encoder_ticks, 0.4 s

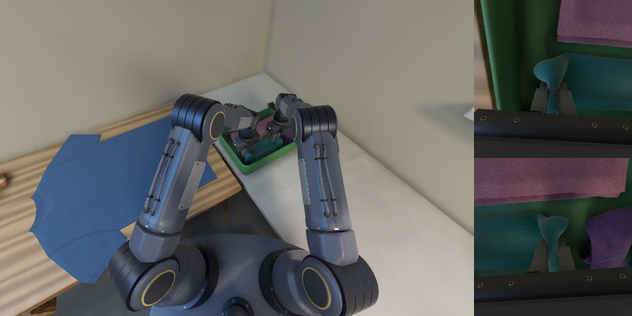R joints -15 70 -28 51 9 61 -34, 653 -154 41, 2 4 -100, 56 -83 -2, 13. L joints -31 66 -16 71 -6 50 62, 555 -10 41, 4 0 -100, 56 -83 2, 14. Torso joints 525. Base. Head 3 55. Camera 46 3 728, 57 3 -82, 5 -100 0
1882,2849,1728,2631,2155,2742,1656,13,1693,2800,1864,2861,1977,2612,2749,14,525,0,0,2048,2081,2674

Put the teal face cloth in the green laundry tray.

1882,2849,1728,2631,2155,2742,1655,10,1695,2799,1864,2863,1976,2611,2748,11,525,0,0,2048,2082,2674
